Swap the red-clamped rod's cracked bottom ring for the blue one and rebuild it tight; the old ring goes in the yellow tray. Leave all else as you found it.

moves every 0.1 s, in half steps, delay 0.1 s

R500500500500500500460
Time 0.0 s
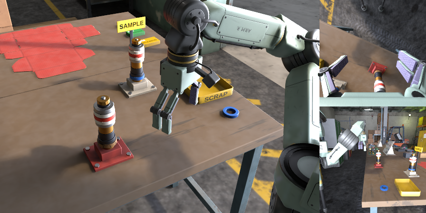C536 R518619400500600500440500420120e596591429

R497500502500512500460e492506506
R492498506500530500460e486506507
R481494511500558500460e484496501
R471492515500586500460e484482491
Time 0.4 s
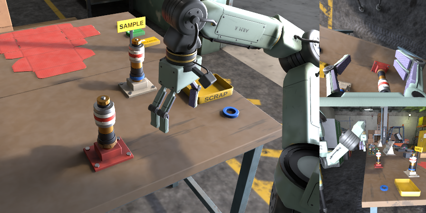C536 R516618401500600500424500436101e594591429

R465492516500604500460e479480490
R464492517500610500460e472490497
R464492517501614502500e468496502
R466492518501612502500e468498502
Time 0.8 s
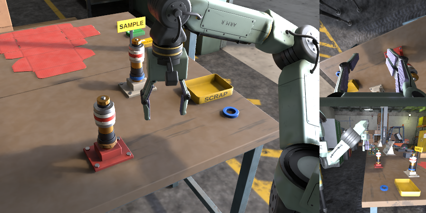C536 R508616405500600500401500510065e588588428

R465492519501612502500e466500504
R462494519500616500500e462502504
R464496517500614500500e467498501
R466494518501612502500e470498499
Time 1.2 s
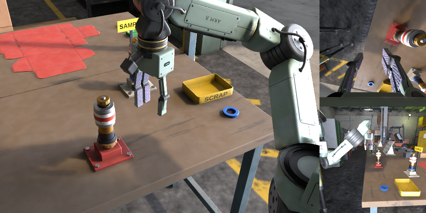C536 R500615409500600500441501581052e581588429

R465494519503614501500e468500500
R464496517500614500500e466496496
R462496519500616500500e467498498
R464494517501614502500e465506502
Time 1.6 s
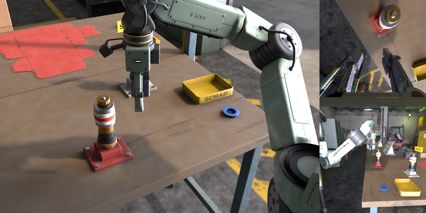C536 R492614413501600500521500598052e574587428

R464496517501614502500e466504499
R464498517501614502500e468500495
R465498519501614502500e468498495
R465498519500616500500e469494490
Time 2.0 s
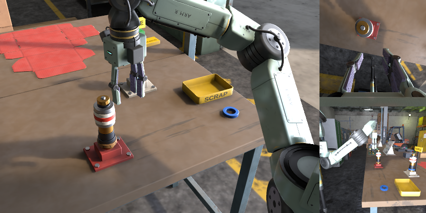C536 R484613416500600500587500550052e566588428

R465500519500614500500e474488486
R464498517503614501500e471490486
R464498517503612501500e467496491
R464500517501612502500e466502492
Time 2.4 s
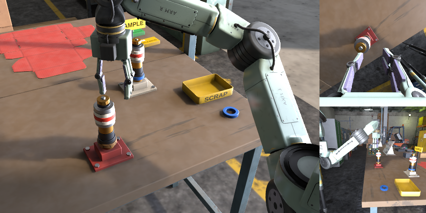C536 R477613420501600500595499468052e559586425

R468500517501602502500e471504493
R473500514501586502500e474502494
R480500509500564500500e481500493
R486502507500542500500e488500496
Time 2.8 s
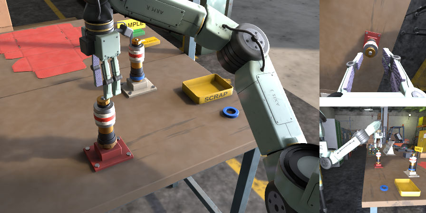C536 R471613423500600500557500418052e554587423

R493500504501524502500e494502499
R497500502501512502500
R498500501500504500500
hold
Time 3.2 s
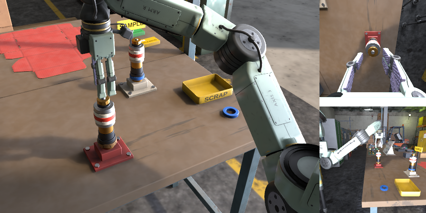C536 R470613424500600500547500412052e553587423

hold
R502502499500500500493
R500508500500502500500
R500518500500504500500
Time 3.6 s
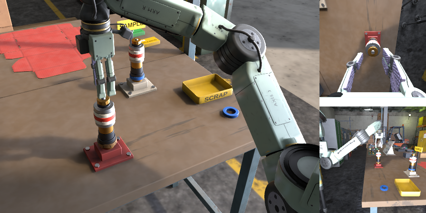C536 R470613424500600500546500411047e553587423

R500532500500506500500
R500540500500508500500
R499536498500508500500
R499524498
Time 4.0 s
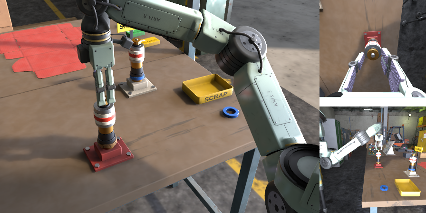C536 R470621424500600500541500409045e555589425

R500514500500502500500
hold
R500502500
R500500500500500500477
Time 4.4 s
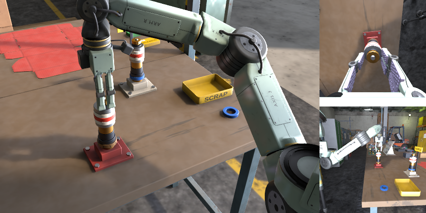C536 R469623424500600500541500409045e555590426

hold
hold
hold
hold
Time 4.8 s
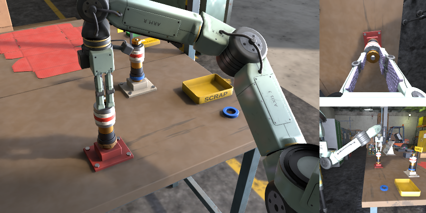C536 R470623424500600500541500409033e555590426

hold
hold
hold
hold
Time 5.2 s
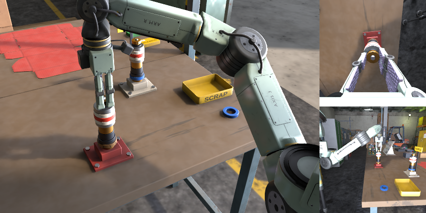C536 R470623424500600500541500409032e555590426

hold
R500500500500452500500
R500500500500402500500
R500500500500382500500
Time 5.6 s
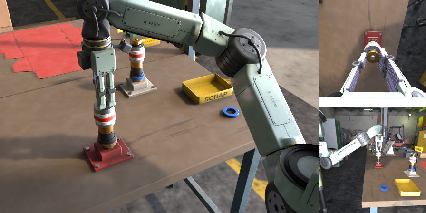C536 R470623424500600500569500428032e554592427

R500500500500382500500
R500500500500382500500
R500500500500380500500
R498500501500382500500e483530511
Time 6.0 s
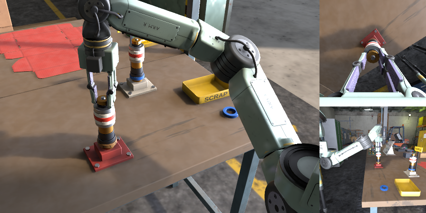C536 R470623423500600500600500507032e552598430

R498500501500380500500
R498500501500382500500e496502501
R498500501500380500500
R498500501500382500500e503494498
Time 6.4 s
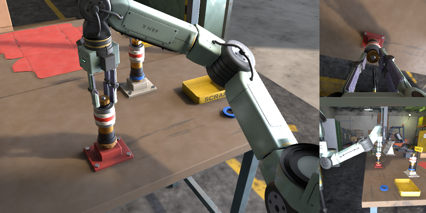C536 R470623423500600500559500581032e551601431

R498500501500378500500
R498500501500382500500e498504501
R498500501500382500500e503494498
R497500499500382500500
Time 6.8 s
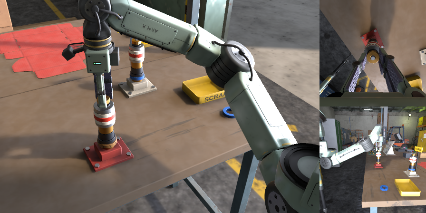C536 R470622424500600500474500596032e551600431

R497500499500382500500e499498498
R497500499500380500500e502496499
R497500499498380501500
R497500499498382501500e502498499
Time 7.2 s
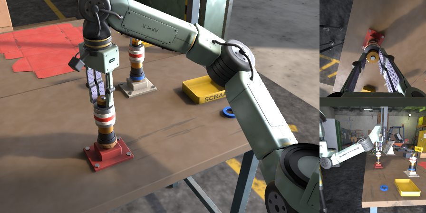C536 R470622424500600500409500541032e550601431

R497500499500382500500
R497500499500380500500
R497500499500380500500e494508502
R497500499500380500500e499498498
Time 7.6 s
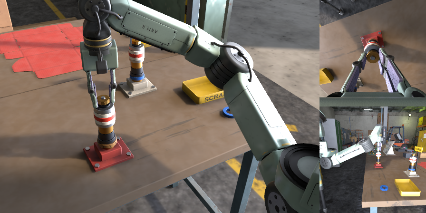C536 R470622424500600500410500457032e550602431

R499498498500378500500e499496498
R499498498500382500500e497498499
R499498498500388500500e497498499
R499500498500428500500
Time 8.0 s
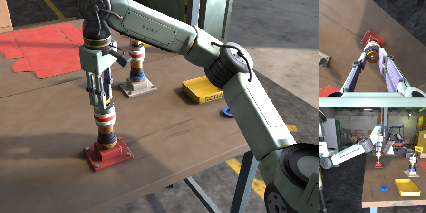C536 R470622424500600500465500406032e550602431

R499500498500474500500
hold
hold
R499500498500550500510
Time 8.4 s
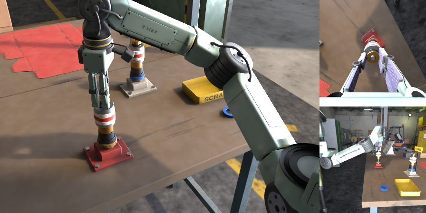C536 R470622424500600500486500401032e550602431

R499500498500600500507
R500498500500622500500e515470490
R501498502500620500500
R501500502500622500500
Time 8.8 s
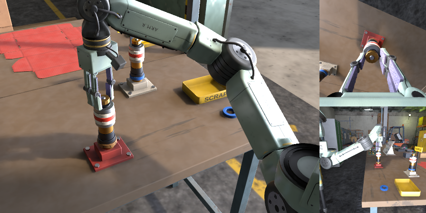C536 R469622424500600500419500441039e552597429

R500502500498622501500
R500500500498622501500
R500498500500622500500
R500498500500624500500e506486494
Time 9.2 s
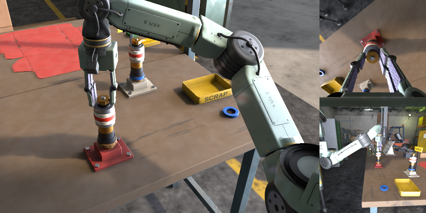C536 R469622424500600500404500527039e554591427

R500500500500622500500e501504502
R501502502500622500500e501504502
R500500500500620500500e501502502
R500498500500618500500e502498499
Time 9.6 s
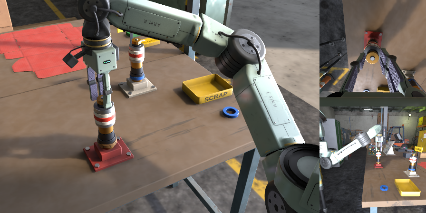C536 R470622424500600500461500592039e555592427

R500500500500622500500e500500500
R500500500500622500500e502498499
R500500500500622500500e500500500
R500500500500620500500e500498500
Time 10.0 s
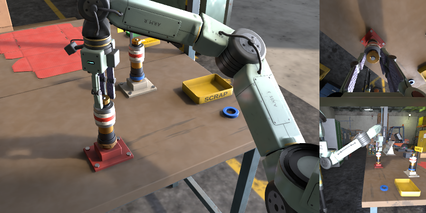C536 R470622424500600500549500587039e555591427

R500502500500620500500e498506504
R500502500500622500500e500500500
R500500500500622500500e498502501
R500498500500622500500e501496497
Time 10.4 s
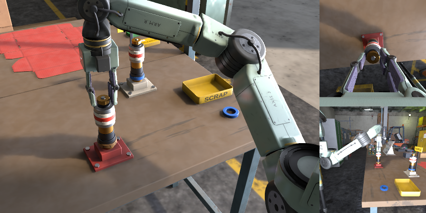C536 R470622424500600500599500517039e555592427

R500500500500622500500e498502501
R500500500500620500500e501496497
R500500500500606500483
R500500500500522500500
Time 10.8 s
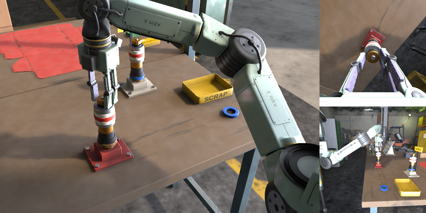C536 R470622424500600500577500436038e555590426

R500498500500430500500
R500500500500386500500
R500500500500380500500
R500500500500376500500
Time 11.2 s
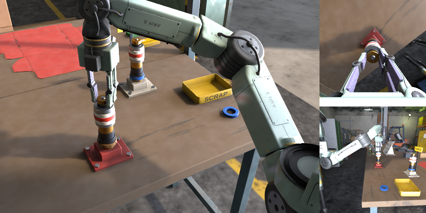C536 R470622424500600500600500497032e553594428

R500500500500378500500
R500500500500380500500e485532513
R500500500500376500500
R500500500500378500500e497506502
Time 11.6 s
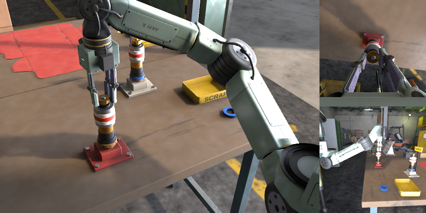C536 R470622424500600500564500577032e550601431

R498500501500378500500
R498500501500376500500
R498500501500378500500e497510502
R498500501500380500500e500500500
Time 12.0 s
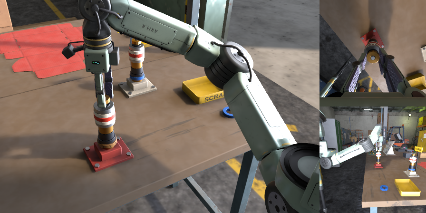C536 R470622424500600500491500600032e550602431

R498500501500378500500e502498499
R498500501500376500500e500500500
R497500499500378500500e502500499
R497500499500376500500e502500499
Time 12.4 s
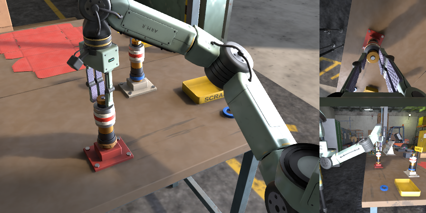C536 R470622424500600500411500546032e550602431

R497500499500376500500e499500498
R497500499500376500500e500500500
R497500499500378500500e500498500
R497500499500378500500e499498498
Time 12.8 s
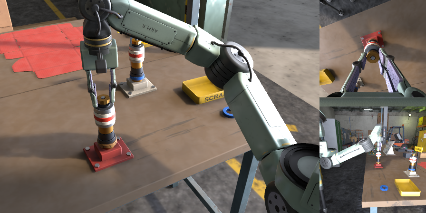C536 R470622424500600500409500459032e550602431

R497500499500376500500e499498498
R497500499500378500500e499498498
R497500499500388500500e499498498
R499500498500428500500
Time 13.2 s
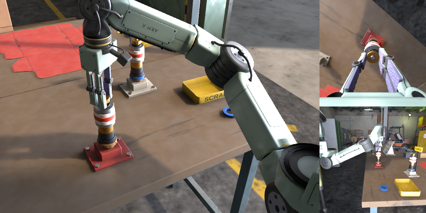C536 R470622424500600500474500404032e550601431

R499500498500472500500
hold
hold
R499500498500550500510
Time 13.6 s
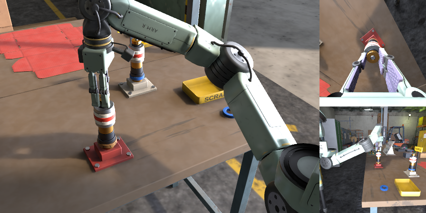C536 R470622424500600500486500401032e550602431

R499500498500600500507
R500500500500620500500
R500500500500620500500
R501500502500622500500
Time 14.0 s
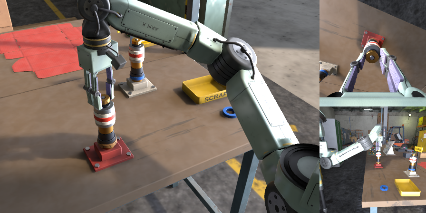C536 R469622423500600500419500441039e552597429

R500500500500624500500e515468487
R500500500498620501500
R500500500500620500500e509482492
R500500500500622500500e505492497
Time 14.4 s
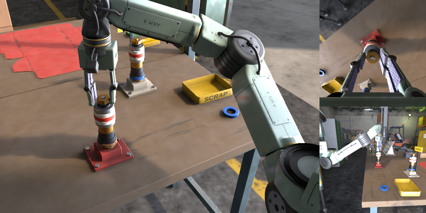C536 R469622424500600500401500517039e554592427

R500500500500620500500e503500501
R501500502500620500500e503500501
R500500500500622500500e500502500
R500500500501622502500e502498499
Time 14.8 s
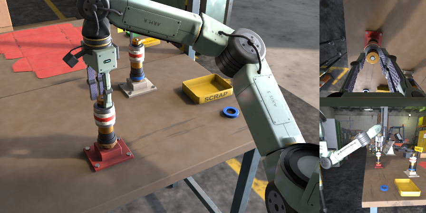C536 R470622424500600500451500587039e554591427

R500500500501624502500e499506503
R500500500500622500500
R500500500500622500500e498502501
R500498500500622500500
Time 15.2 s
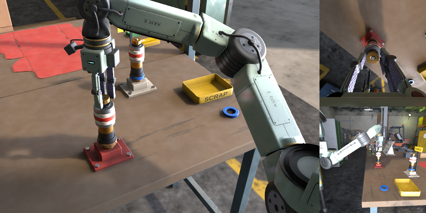C536 R470622424500600500547500588039e555591427

R500502500498624501500e499504503
R500500500500622500500e500500500
R500500500500620500500e497504502
R500498500500622500500
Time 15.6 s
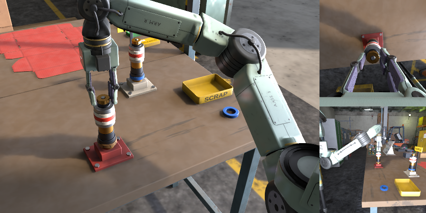C536 R470622424500600500599500516039e554591427

R500502500500620500500e498502501
R500500500500620500500e500500500
R499500498500606500483
R500500500500520500500
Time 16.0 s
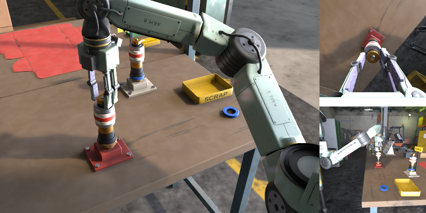C536 R469622424500600500582500442039e555591427

R500498500500430500500
R500500500500388500500
R500500500500378500500
R500500500500378500500
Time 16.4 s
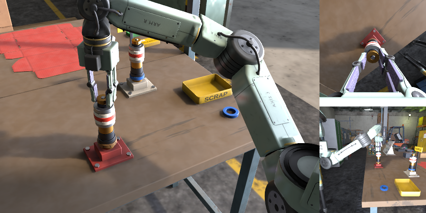C536 R470622424500600500600500498032e553594428

R500500500500380500500
R500500500500378500500
R498500501500380500500e485530510
R498500501500380500500
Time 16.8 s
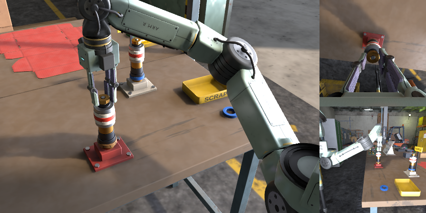C536 R470622423500600500564500577032e551600430

R498500501500380500500e495512503
R498500501500380500500e500502500
R498500501500378500500e500500500
R498500501500378500500e500500500
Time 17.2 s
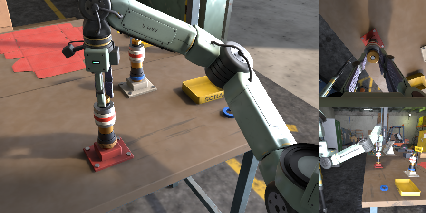C536 R470622424500600500480500598032e550602431

R497500499500378500500e499498498
R497500499500380500500e499498498
R497500499500380500500e499498498
R497500499500376500500e499498498
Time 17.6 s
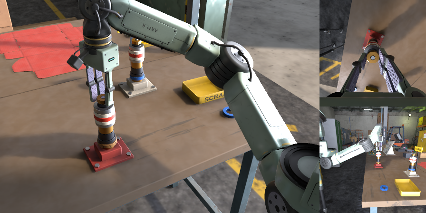C536 R470622424500600500411500546032e550601431

R497500499500376500500e499498498
R497500499500378500500e499498498
R497500499500376500500e499498498
R497500499500378500500e499498498
